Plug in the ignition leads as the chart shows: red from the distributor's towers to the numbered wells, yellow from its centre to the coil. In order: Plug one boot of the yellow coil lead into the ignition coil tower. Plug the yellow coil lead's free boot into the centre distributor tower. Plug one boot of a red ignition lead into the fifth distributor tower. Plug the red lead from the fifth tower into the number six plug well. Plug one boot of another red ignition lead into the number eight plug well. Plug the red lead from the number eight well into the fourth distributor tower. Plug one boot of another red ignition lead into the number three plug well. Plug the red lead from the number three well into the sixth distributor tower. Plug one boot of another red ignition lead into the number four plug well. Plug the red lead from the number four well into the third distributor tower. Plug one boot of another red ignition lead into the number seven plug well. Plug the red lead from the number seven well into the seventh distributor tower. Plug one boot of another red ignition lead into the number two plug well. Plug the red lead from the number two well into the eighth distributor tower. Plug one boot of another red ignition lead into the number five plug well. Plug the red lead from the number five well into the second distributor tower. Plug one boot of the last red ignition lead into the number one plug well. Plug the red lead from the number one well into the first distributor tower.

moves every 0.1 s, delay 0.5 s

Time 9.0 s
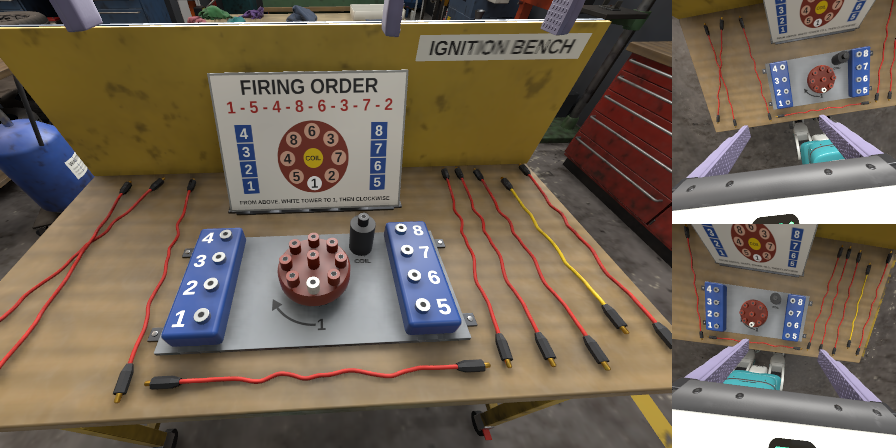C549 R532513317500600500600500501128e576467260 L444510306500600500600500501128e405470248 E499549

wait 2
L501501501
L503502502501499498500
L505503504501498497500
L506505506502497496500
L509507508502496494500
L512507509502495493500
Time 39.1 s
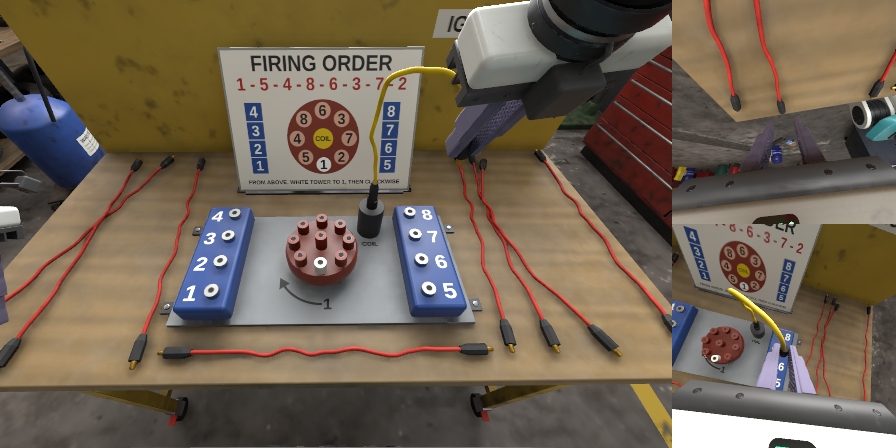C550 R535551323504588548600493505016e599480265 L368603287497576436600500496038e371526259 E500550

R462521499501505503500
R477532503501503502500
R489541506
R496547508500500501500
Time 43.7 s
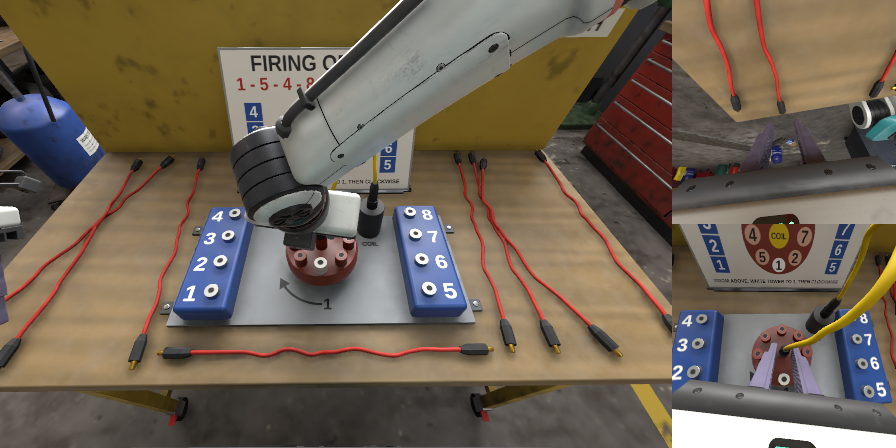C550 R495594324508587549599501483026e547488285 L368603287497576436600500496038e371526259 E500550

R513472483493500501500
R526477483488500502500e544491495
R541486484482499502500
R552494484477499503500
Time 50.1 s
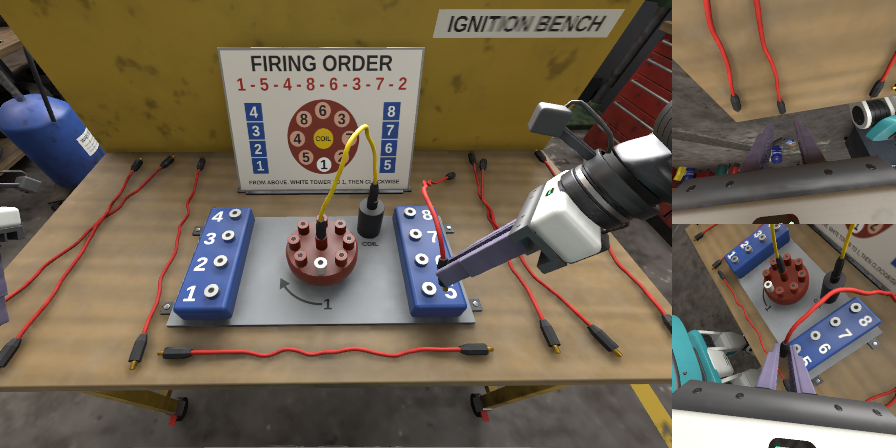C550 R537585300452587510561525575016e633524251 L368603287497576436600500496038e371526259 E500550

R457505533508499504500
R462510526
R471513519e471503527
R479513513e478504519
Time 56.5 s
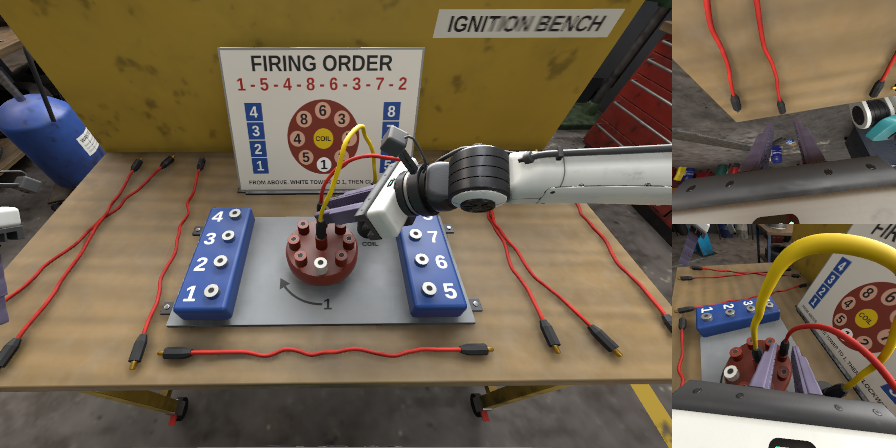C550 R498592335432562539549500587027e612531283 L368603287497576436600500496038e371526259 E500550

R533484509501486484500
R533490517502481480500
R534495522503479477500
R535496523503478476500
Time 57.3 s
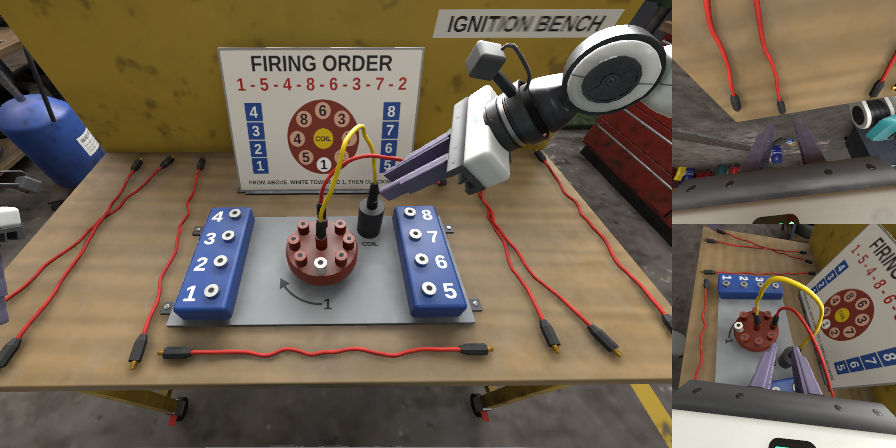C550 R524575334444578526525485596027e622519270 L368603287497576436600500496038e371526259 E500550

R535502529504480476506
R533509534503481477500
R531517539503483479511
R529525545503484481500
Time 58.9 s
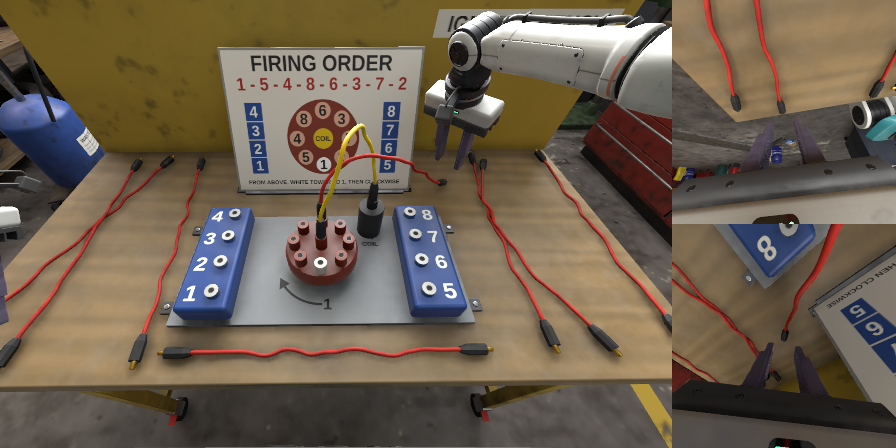C550 R567600380521596521430500571038e583524298 L368603287497576436600500496038e371526259 E500550

R502519502500499499500
R502525503e494510503
R503529503
R504527504500499500500
R502521502
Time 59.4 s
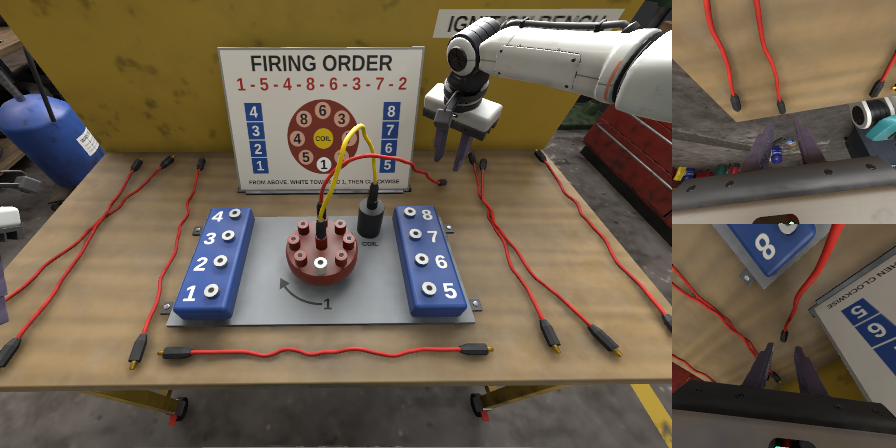C550 R568602380521596521430500571038e583526298 L368603287497576436600500496038e371526259 E500550

R501513501501499500500
R501506501
hold
hold
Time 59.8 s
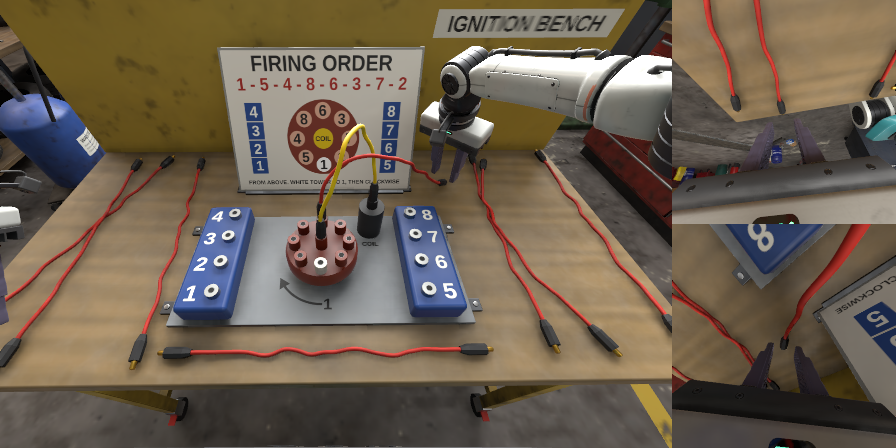C550 R569613381521595521429500570038e581532299 L368603287497576436600500496038e371526259 E500550

R499500500500500500462
hold
R500500500
hold
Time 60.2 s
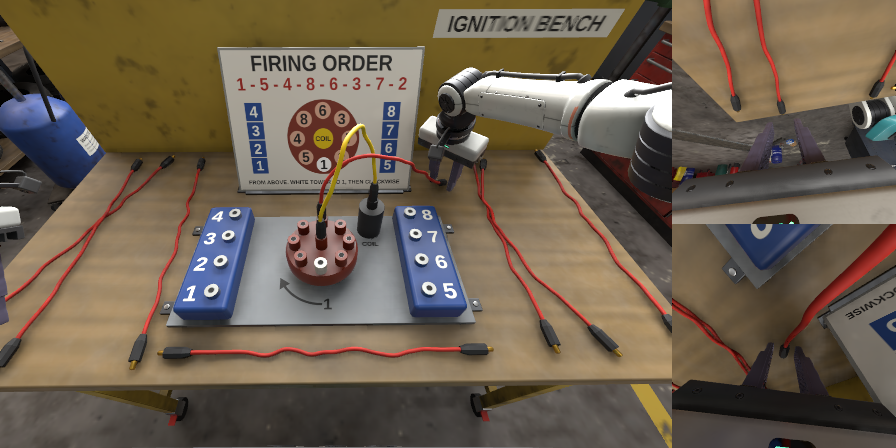C550 R570618382521595522428500569038e581534299 L368603287497576436600500496038e371526259 E500550

hold
hold
hold
hold
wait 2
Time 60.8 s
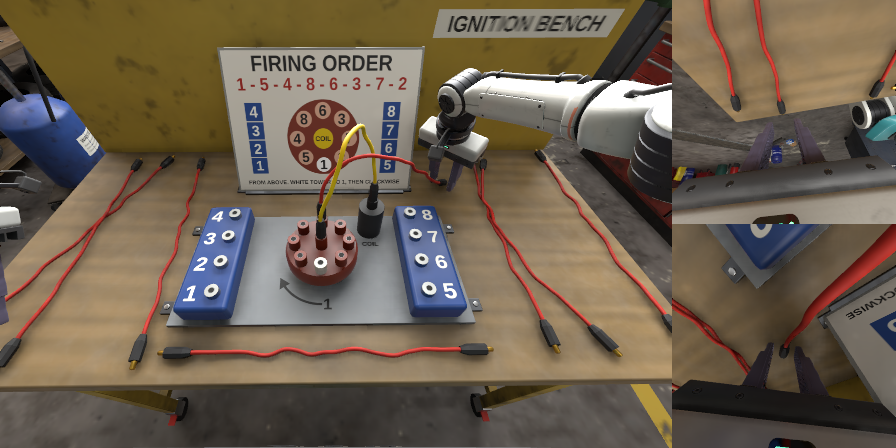C550 R569618382521595522428500569038e581534299 L368603287497576436600500496038e371526259 E500550

hold
hold
R500495500
R499490499
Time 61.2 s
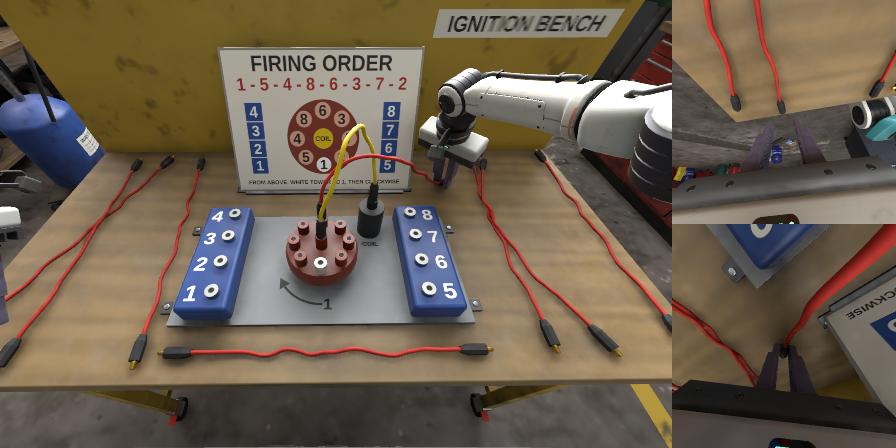C550 R569618382521595522428500569016e581534299 L368603287497576436600500496038e371526259 E500550

R497482495499502503500
R495475490497505506500
R492470481494509511500
R487469473492513516500
R484470465491516521500e529485488
R481472460490518523500e535487482
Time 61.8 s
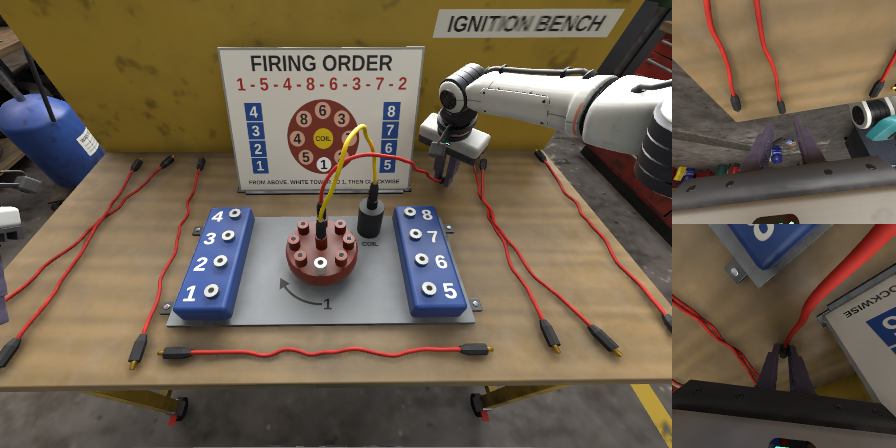C550 R569615381521595522428500569016e582533299 L368603287497576436600500496038e371526259 E500550

R480476455489518523500e539492477
R478480451489517522500
R477485447490516521500
R476489445491515520500
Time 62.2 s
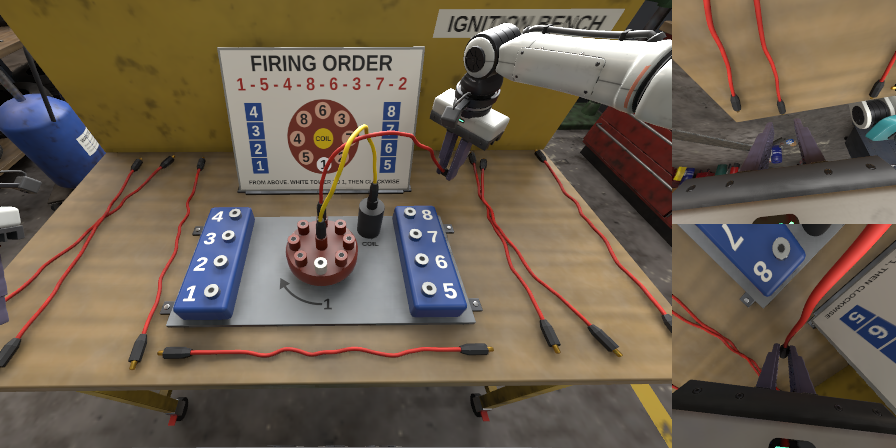C550 R565602372505599512441493580016e589526296 L368603287497576435600500496038e371526259 E500550

R475492442491514520500e539509463
R475494442491513519500e535509461
R477499448492512517500e529511463
R479505457493510514500
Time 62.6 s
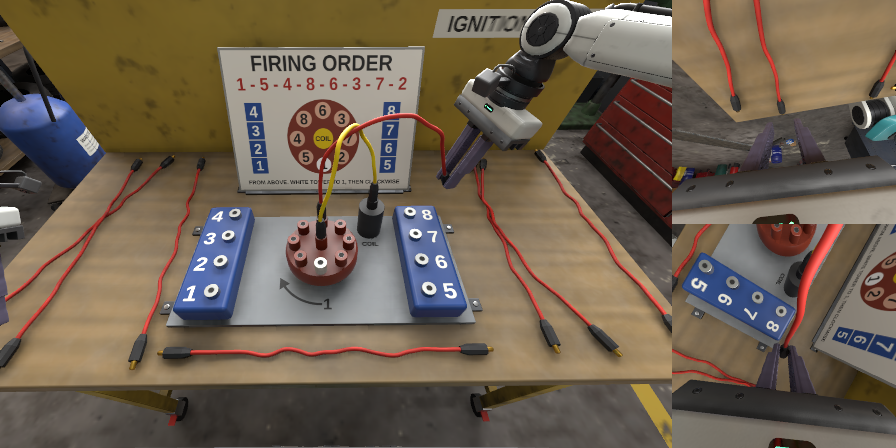C550 R554592349470595501470490595016e610523283 L368603287498576435600500496038e371526259 E500550

R484512470495507510500
R489515481497504506500
R494513491498502503500
R497510497
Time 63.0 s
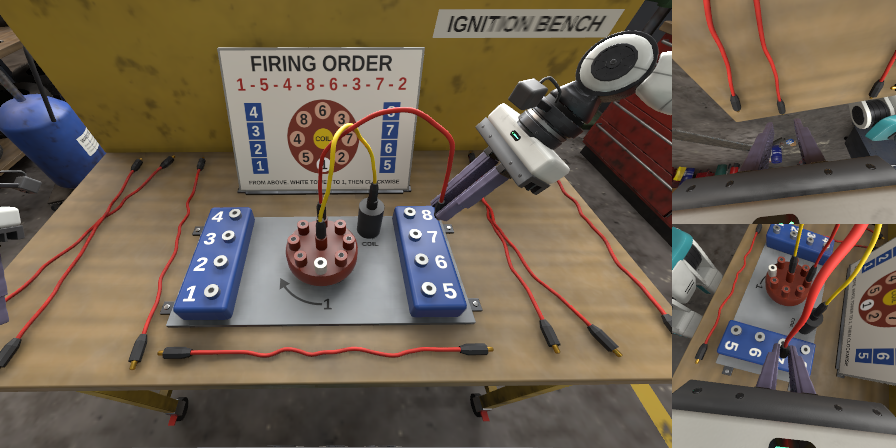C550 R545589328448585499490494599016e623526270 L368603287498576436600500496038e371526259 E500550

hold
hold
hold
hold
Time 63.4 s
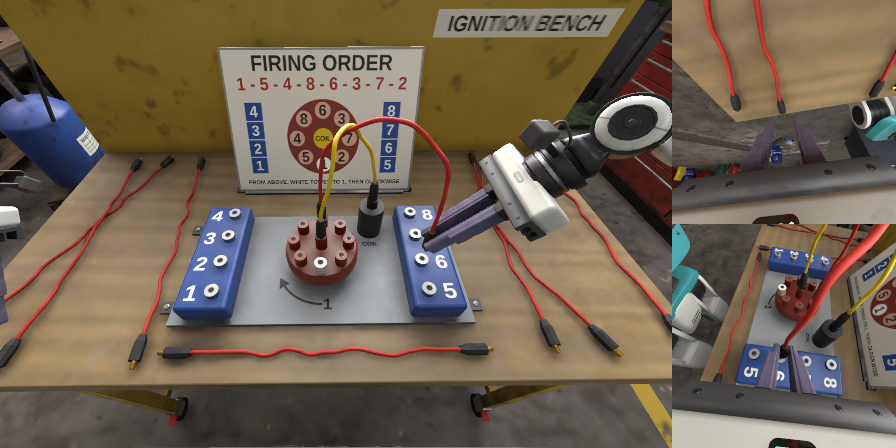C550 R539594317437578500499500600016e629530260 L368603287497576436600500496038e371526259 E500550

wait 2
R501502501500500501500
R502503501
R502504500
R501504499
R500505500
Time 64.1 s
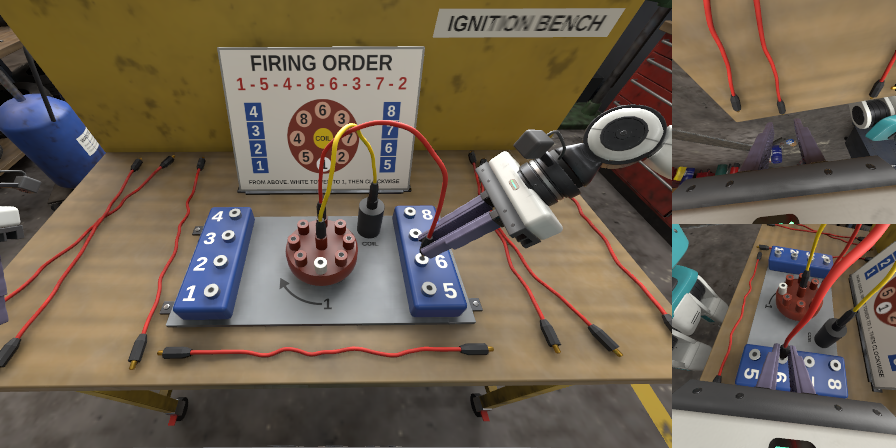C550 R539596316437578500500500600016e629531260 L368603287497576436600500496038e371526259 E500550

R500505500
R500506500
R500506500
R501507500
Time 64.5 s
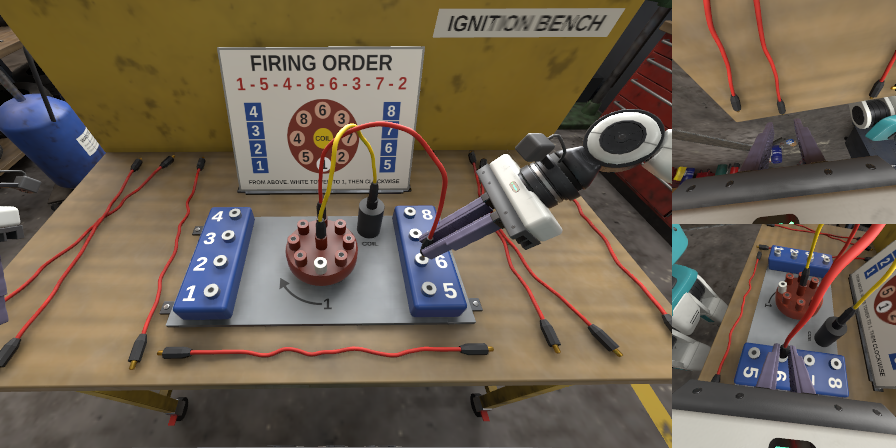C550 R539597317436577500500500600016e630532260 L368603287497576436600500496038e371526259 E500550

R502508500
R502509500
R502510500
R502511500500500499500
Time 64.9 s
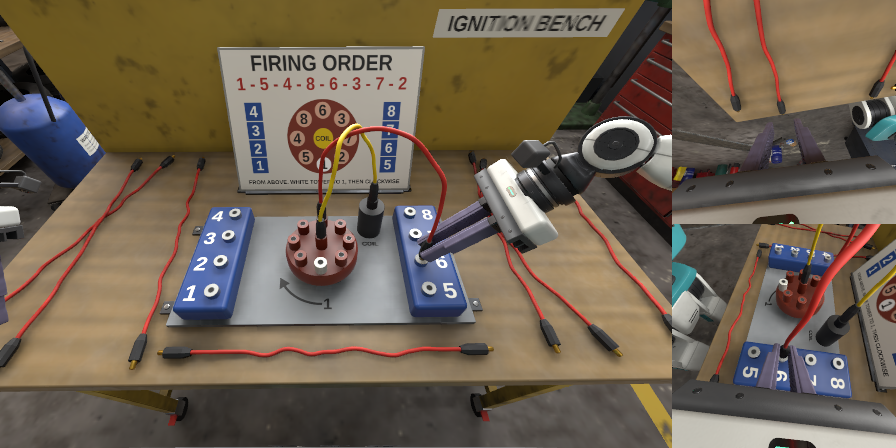C550 R539599317436577500500500600016e630533260 L368603287497576436600500496038e371526259 E500550

R502513500
R503513500
R503514501
R503517501
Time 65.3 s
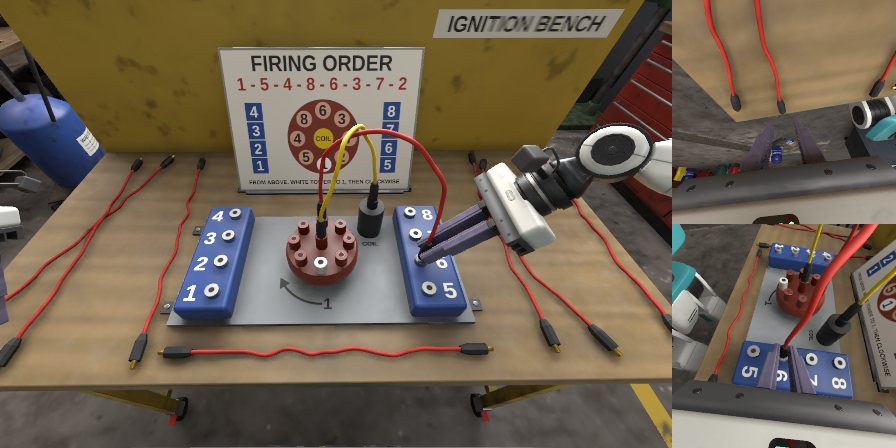C550 R539601317435576500500500600016e630534260 L368603287497576436600500496038e371526260 E500550

R501501501500500499500
hold
hold
R501501501500500499500
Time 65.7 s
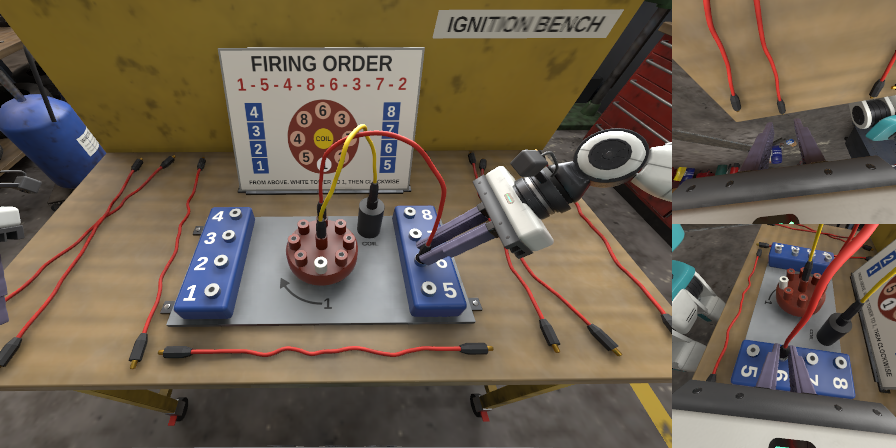C550 R539602317435576500500499600016e630535260 L368603287497577436600500496038e371526260 E500550

hold
hold
R502501501500500499511
hold
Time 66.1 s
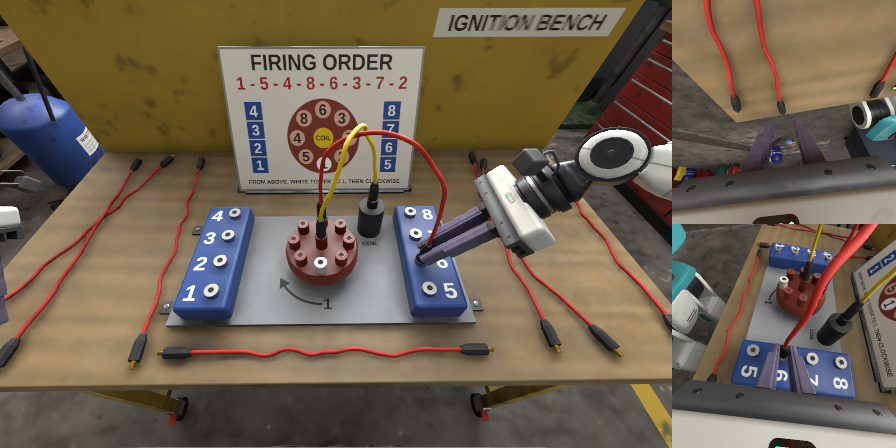C550 R539601316435576500499500600016e630534260 L368603287497576435600500496038e371526259 E500550

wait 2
R501501500
R500500500500500499500
R501497500
R505493500
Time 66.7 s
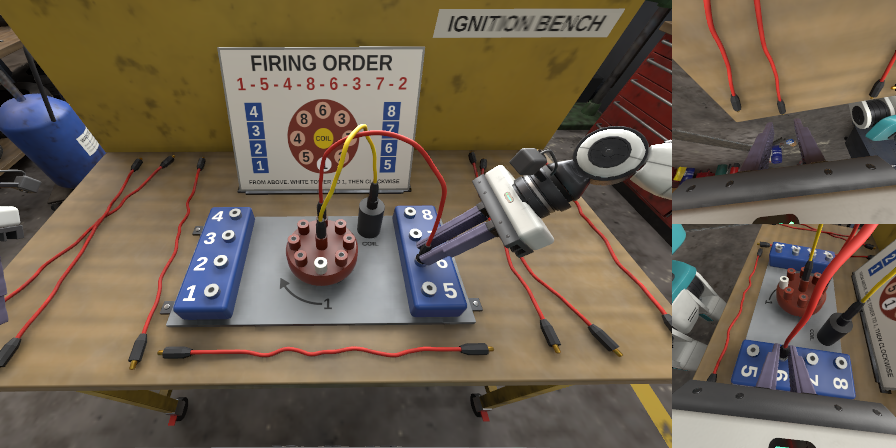C550 R539601317435576499499500600016e630534260 L368603287497576436600500496038e371526259 E500550

R514487499499502499503
R525482498498504497500
R535481496495507494508
R544485494490512491500
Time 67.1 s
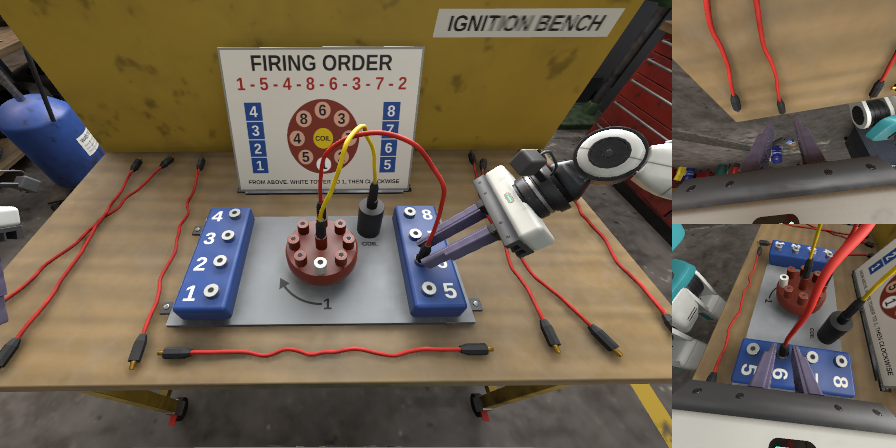C550 R540602317436577499499500600027e630534260 L368603287497576436600500496038e371526259 E500550

R551491492487517487503
R555497490485520484500e505492484
R557499489483522483500
R558500488482522483500
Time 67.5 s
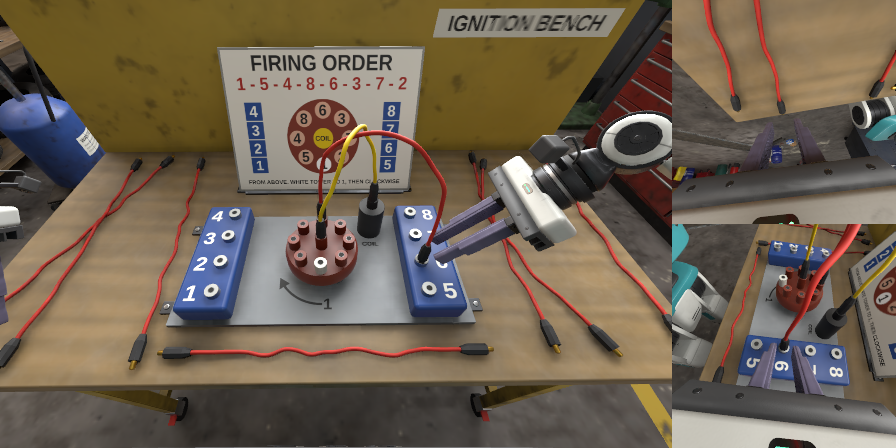C550 R548595316439579500504502600035e633532254 L368603287497576436600500496038e371526259 E500550

R558500488483522483500
R558500488483522482500
R558500488483522482500
R557500489482522482500e497495508
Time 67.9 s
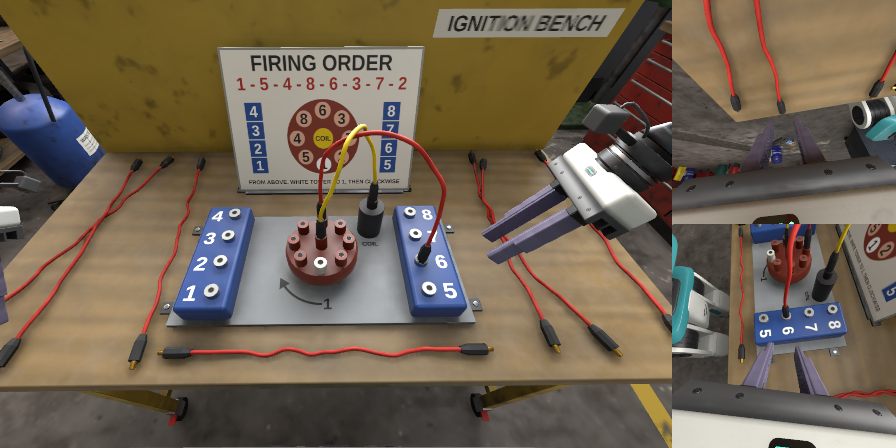C550 R567592313452588499527516595038e635530247 L368603287497576436600500496038e371526259 E500550

R557499488482522482500e496494511
R558499488483522482500e495493514
R558500488483522482500
R558499488483522482500
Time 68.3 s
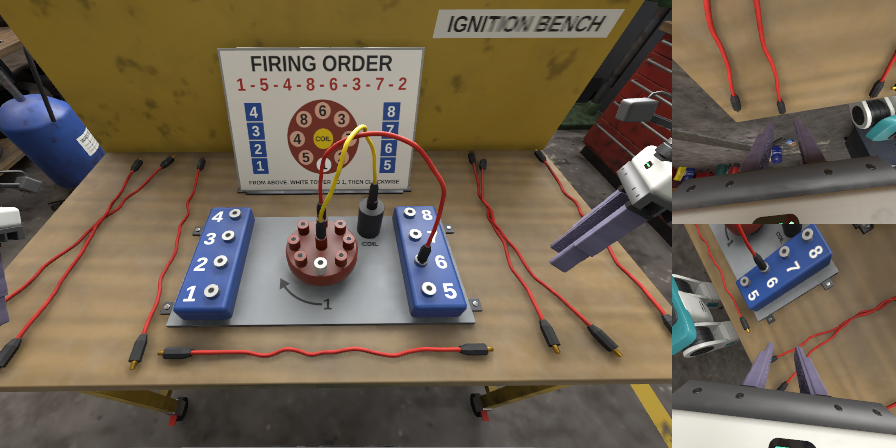C550 R592592307473596488562527574038e635530245 L368603287497576436600500496038e371526259 E500550

R554502489483521482500
R548507489485518484500
R538513491489514487500
R526519492493509491500
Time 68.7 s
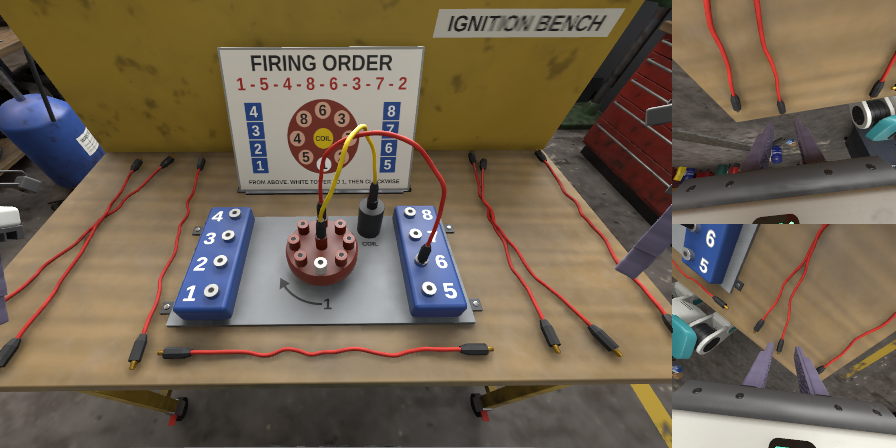C550 R617591302490595469588523541038e634527248 L368603287497576436600500496038e371526259 E500550

R515521495496504495500
R506518497
R502512499500500499500
R500505499
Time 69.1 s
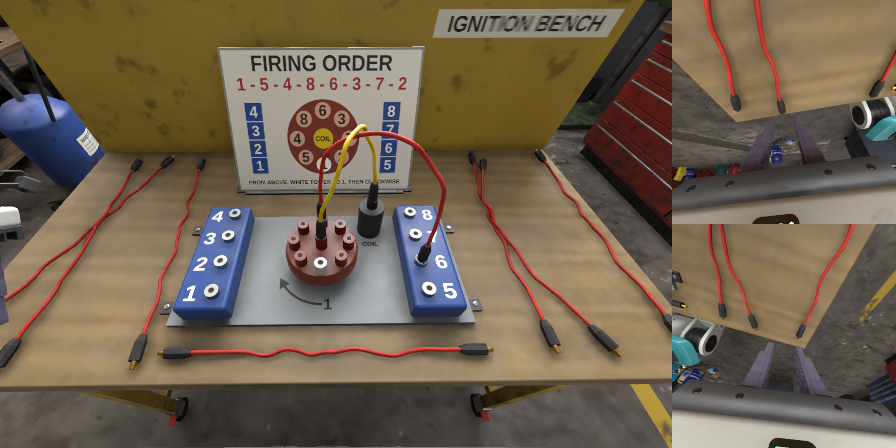C550 R640592297498586449599507508038e631527257 L368603287497576436600500496038e371526259 E500550

hold
hold
hold
R500505499
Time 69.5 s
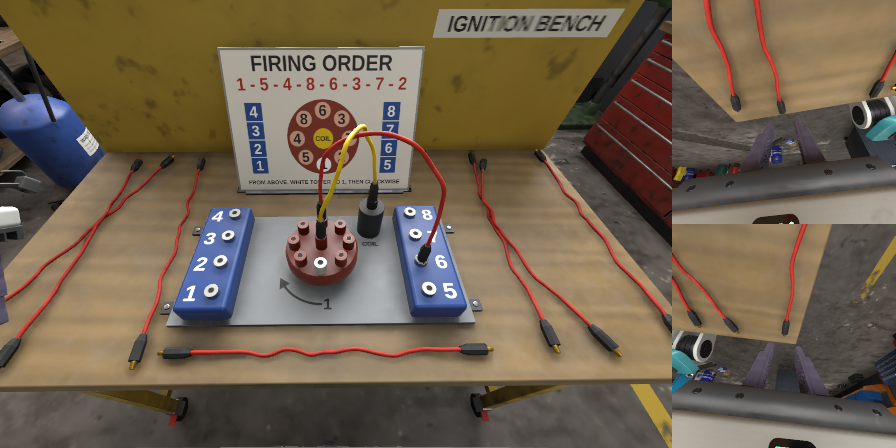C550 R647600294500582443600499498038e629530262 L368603287497576436600500496038e371526259 E500550

R500511497
R500519494e501503500
R500526493500500501500
R500529492
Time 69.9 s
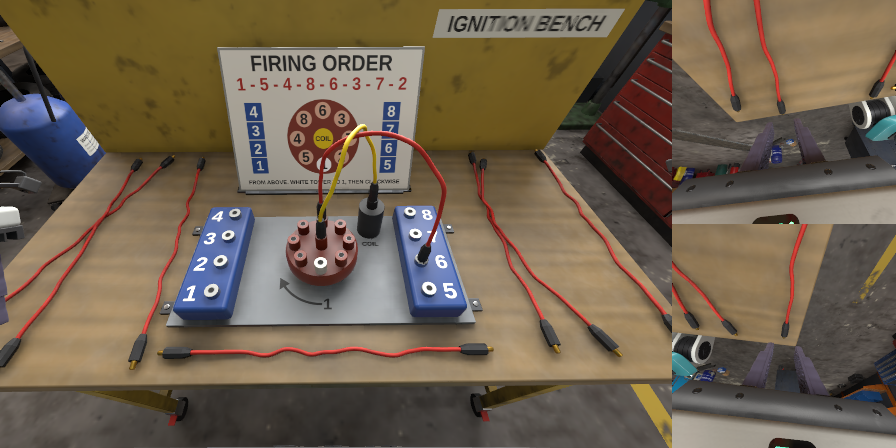C550 R647601294500582443600499498038e629531261 L368603287497576436600500496038e371526259 E500550

R500528492
R500521494
R500513496
R500506498
